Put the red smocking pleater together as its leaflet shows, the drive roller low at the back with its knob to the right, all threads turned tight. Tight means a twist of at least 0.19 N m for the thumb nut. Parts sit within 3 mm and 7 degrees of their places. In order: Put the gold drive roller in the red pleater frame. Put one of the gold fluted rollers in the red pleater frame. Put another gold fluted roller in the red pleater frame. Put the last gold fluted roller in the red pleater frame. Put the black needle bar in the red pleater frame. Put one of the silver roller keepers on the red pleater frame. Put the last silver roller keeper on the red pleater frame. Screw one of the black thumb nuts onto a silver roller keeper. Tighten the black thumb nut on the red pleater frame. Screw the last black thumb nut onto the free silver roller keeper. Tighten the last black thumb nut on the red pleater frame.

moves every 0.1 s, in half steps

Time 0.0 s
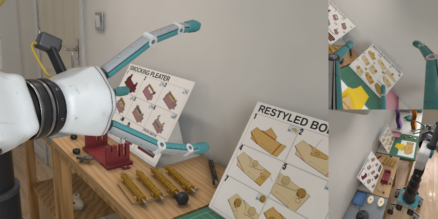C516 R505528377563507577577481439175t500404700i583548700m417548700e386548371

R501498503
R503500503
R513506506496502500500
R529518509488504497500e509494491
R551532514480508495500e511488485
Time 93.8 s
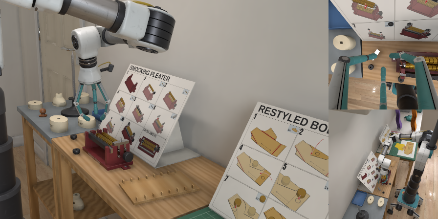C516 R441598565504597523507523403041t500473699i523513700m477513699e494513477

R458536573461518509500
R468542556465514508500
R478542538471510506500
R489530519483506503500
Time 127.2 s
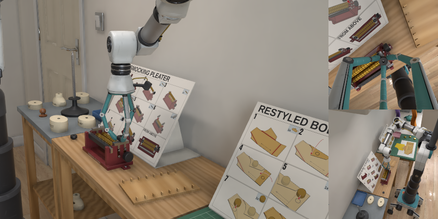C516 R471600517499600500437499422019t500484698i514508699m486508699e507483449

R497498501500634500500t500520493i470485487m527482487
R497498501500634500500t500518494i473487489m524484489
R497496501498632499500t500521492i470485486m527482486
R497496501498632499500t500523491i467483484m531480484e501514489
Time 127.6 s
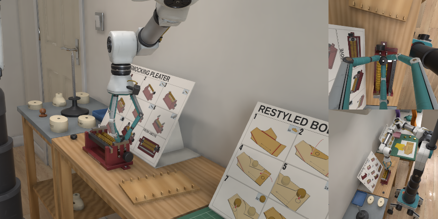C516 R471600517499600500400499494019t500484698i514508699m486508699e507485447

R497496501498632499500t500516494i475487489m522485489
R497496501501634498500t500519493i472486487m526483487
R497496501501626498500t500516495i475488490m522484490e500516485
R497496501500588500500m522485490
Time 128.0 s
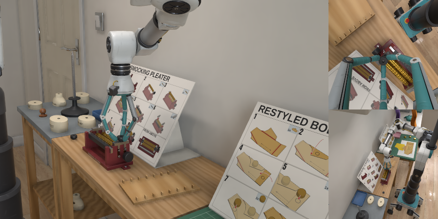C516 R471600517500600500428500569019t500484698i514508699m487508699e507488446

R497496501i475488489
hold
hold
hold
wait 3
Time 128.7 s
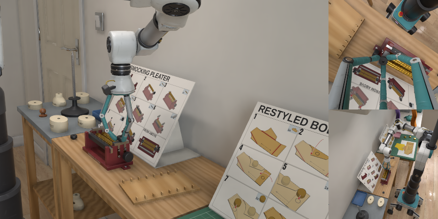C516 R471600517499600500441500581019t500484698i514508699m486508699e507489445

R497494501
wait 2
R497496501500496500500t500508497i487494495m511492495
R497496501500492500500t500501500i499500500m500500501
R497496501500482500500t500499500i501500500m499501500
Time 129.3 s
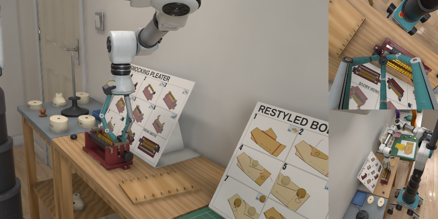C516 R471600517499600500439499579022t500483698i515508699m485509699e507489445

R497496501501472498500t500499500i501501500m499501500
R497498501501450498500t500498499i501501499m499501499e501486503
R497498501501428498500t500498500i502501500m498501500
R498498499498404499500t500497500m498501500
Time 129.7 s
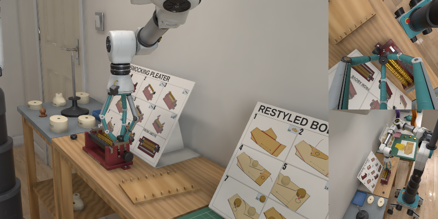C516 R471599517500600501416500554027t500480698i517510699m483510699e507487446

R498498499498384499500t500499500
R498498499500372500500t500499501i502501500m498501500e499488502
R497498501502368501500t500498501i502502500m498501500
R497498501503368499500i502502500m498501500e500482504
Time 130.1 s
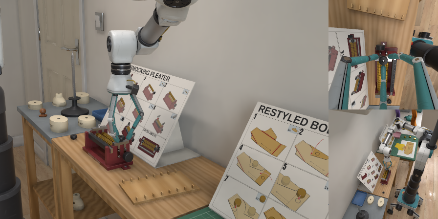C516 R471599517499600501402499479032t500478699i520511699m481511699e507485447

R497500501501368498500
R497498501501368498500
R497494501500368500500t500499500e499486502
R496498498500366500500m499500500
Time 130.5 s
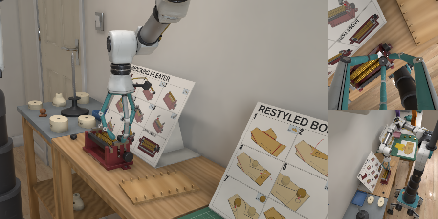C516 R471599516499600500450500414034t500476699i520512699m480512699e507482448

R497498501500366500500
R497500501501366498500e500488504
R499498502503368499500
R497498501502368501500
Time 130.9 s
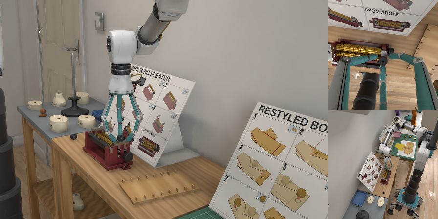C516 R471599517499600501530501405035t500476699i520512699m479512699e507480450

R497498501500368500500
R497498501500368500500
R497498501500366500500
R497498501500366500500e498482508
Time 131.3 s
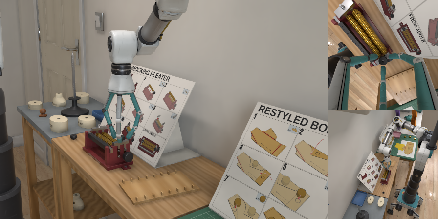C516 R471599517499600500591501458035t500476699i520512699m479512699e507479451

R497498501503366499500
R497498501503368499500
R497498501500368500500
R497498501500368500500
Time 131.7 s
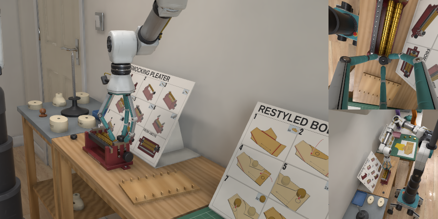C516 R471599517499600500592501538035t500476699i520512699m479512699e506477452

R497498501500368500500e499492502
R497498501500366500500
R496498500501366498500
R497496501501368498500e499492502
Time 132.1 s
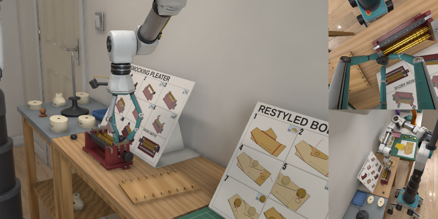C516 R471599517500600500534500594035t500476699i520512699m479512699e506475453

R497498501500376500500
R497498501500414500500
R497500501500456500500
hold
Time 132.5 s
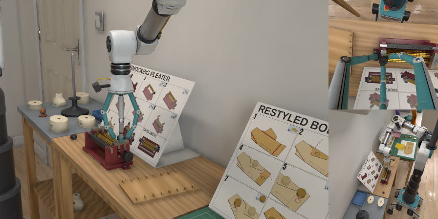C516 R471599517500600500486500599035t500476699i520512699m479512699e506475454

hold
hold
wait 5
R497498501500504500500t500505500i496497500m504498500
R497498501500510500500t500509500
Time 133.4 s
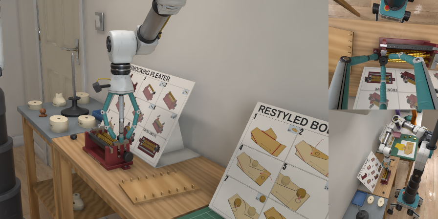C516 R471599517500600500486500599033t500477699i519511699m480511699e506475454

R497498501500520500500t500504500i496497500
R497498501500530500500t500504500i496498500m504498500e500496500
R497498501500548500500t500499500i496498500
R497498501500570500500i499500500m503498500
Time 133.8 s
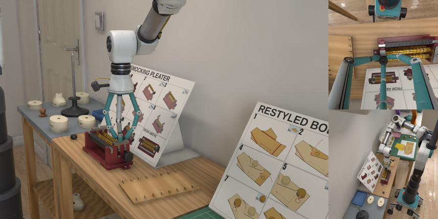C516 R471599517500600500504500600023t500482700i516508700m485509699e506474454

R497500501500596500500t500510497i486494495m511493496
R497500501500616500500t500521492i476488489m522486490
R497500501498628499500t500519493i476488490m520485491e501508494
R497498501498632499500t500517494i478489491m518485491
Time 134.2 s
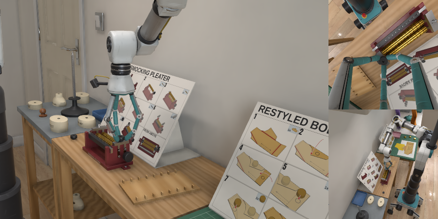C516 R471600517499600500565500576020t500484698i515507699m487510699e506476453

R497498501498634499500t500518494i475488490m521483490
R497496501500634500500t500522492i471485487m524481488
R497498501501634498500t500519493i474487489m521483490e503508488
R497498501501632498500t500521492i471486487m524481488
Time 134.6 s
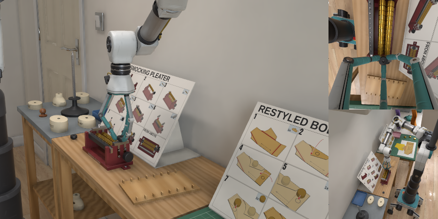C516 R471600517500600500600500503020t500484698i515507699m487509699e506478452

R497498501500632500500t500524491i468484485m527479486e501508494
R497498501500634500500t500525490i467483484m529478484
R498498499500634500500t500518494i476488490m521483490
R497498501500634500500t500520493i474487489m523482489e502510490
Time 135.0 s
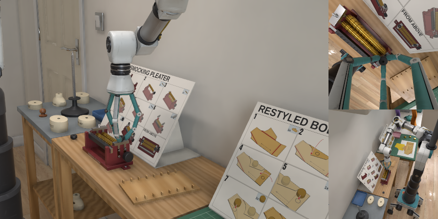C516 R471600517500600500569500428019t500484698i514508699m486509699e507479451

R497498501500632500500t500523492i471485487m526480487
R497498501498632499500t500525490i468483484m529479484
R497498501498632499500
R497498501498634499500i468483485m529478485e502510490
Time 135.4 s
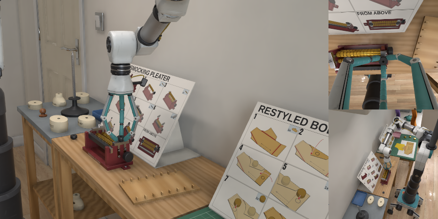C516 R471600517500600500494500400019t500484698i514508699m486509699e507482450

R497498501500634500500i468483484m529478484
R497498501500634500500t500526490i467482484m530477484
R497498501500632500500
R497498501498632499500t500518494i475487490m521482490e501514487
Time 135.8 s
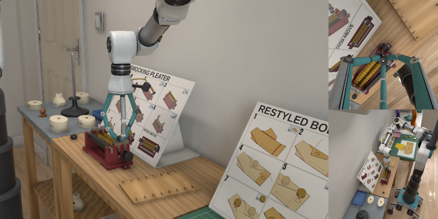C516 R471600517499600500422499437019t500485698i514508699m486509699e507484448

R497498501498632499500t500520493i473486488m524481488
R497498501499634497500t500517494i477488490m520483490e502508492
R497498501501634498500t500519493i475487489m522482489
R497498501500634500500t500521492i472484487m525480487
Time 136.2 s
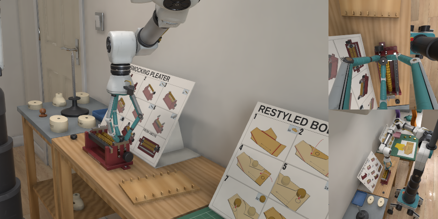C516 R471600517500600500401500515020t500484698i514508699m486508699e507486447

R497498501500632500500t500525491i468482485m529478485e500518487
R497498501500626500500t500526490i467482483m531477483
R497498501498586499500t500519494i475487489m522482489
R497498501500544500500t500517494i477488490m520483490
